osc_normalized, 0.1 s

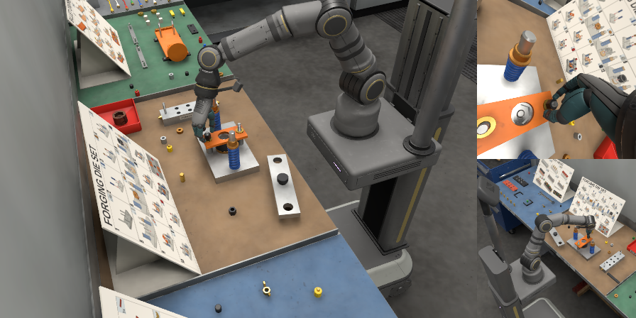R 523 -29 91, -14 -12 -98, 78 59 -19, 16, tips 13 20 104, 13 59 106, 5 36 62. Base. Camera 692 847 825, -20 -70 -69, -94 33 -5

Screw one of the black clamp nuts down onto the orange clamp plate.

[-0.004, 0.002, -0.004, -0.009, 0.000, 0.344, 0.61, 0.000, 0.000, 0.000, 0.000, 0.000, 0.000, 0.000, 0.000, 0.000, 0.000, 0.000, 0.000]
